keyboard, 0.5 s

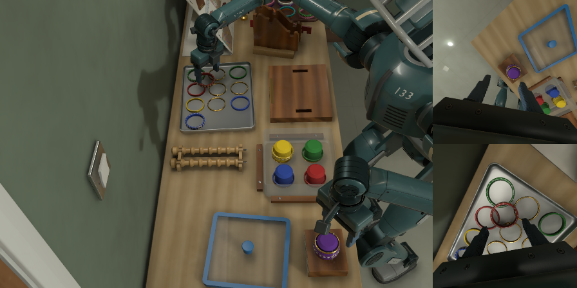R -127 1148 1239, -9 100 3, 71 4 70, 72. L 188 962 514, 1 100 0, -59 0 81, 60. Base. Camera 1209, -7 78 63, 100 8 0

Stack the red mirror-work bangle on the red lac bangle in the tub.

R> a8 f1 w10
